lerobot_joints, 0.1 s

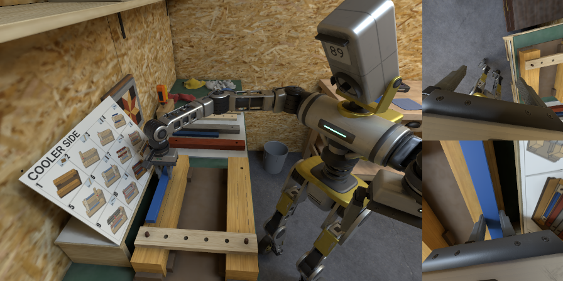R joints 89 35 -88 51 88 -91 -37, 587 -312 147, 0 0 -100, 81 -59 0, 29. L joints 136 53 -104 98 -59 109 -106, 387 263 389, 0 0 -100, 46 -89 -1, 110. Torso joints 465. Base. Camera 729 268 737, -41 -69 -60, -85 52 -1
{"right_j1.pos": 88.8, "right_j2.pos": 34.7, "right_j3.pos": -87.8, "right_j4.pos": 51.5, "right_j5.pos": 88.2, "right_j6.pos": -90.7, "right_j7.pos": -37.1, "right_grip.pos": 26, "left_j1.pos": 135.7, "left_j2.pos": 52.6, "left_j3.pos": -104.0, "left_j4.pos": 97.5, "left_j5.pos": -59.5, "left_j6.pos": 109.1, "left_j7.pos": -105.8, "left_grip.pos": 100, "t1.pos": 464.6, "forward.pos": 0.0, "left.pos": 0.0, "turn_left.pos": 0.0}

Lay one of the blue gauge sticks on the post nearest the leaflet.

{"right_j1.pos": 87.3, "right_j2.pos": 34.5, "right_j3.pos": -87.7, "right_j4.pos": 51.2, "right_j5.pos": 87.8, "right_j6.pos": -89.2, "right_j7.pos": -37.2, "right_grip.pos": 13, "left_j1.pos": 135.7, "left_j2.pos": 52.6, "left_j3.pos": -104.0, "left_j4.pos": 97.6, "left_j5.pos": -59.5, "left_j6.pos": 109.1, "left_j7.pos": -105.8, "left_grip.pos": 100, "t1.pos": 464.7, "forward.pos": 0.0, "left.pos": 0.0, "turn_left.pos": 0.0}
